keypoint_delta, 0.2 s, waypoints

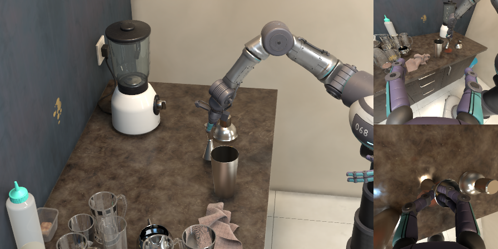R 38 1128 1596, -22 94 25, 33 -17 93, 1, tips 0 -5 95, 8 8 96, -8 7 96. L 385 937 1156, -75 30 59, 63 4 77, 83, tips 0 50 96, 8 -49 97, -8 -49 97. Camera 1249, -2 57 82, 100 3 0

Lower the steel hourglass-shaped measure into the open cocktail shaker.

R500460490501499504498501496t500511494i500490496m500490496 L501500500
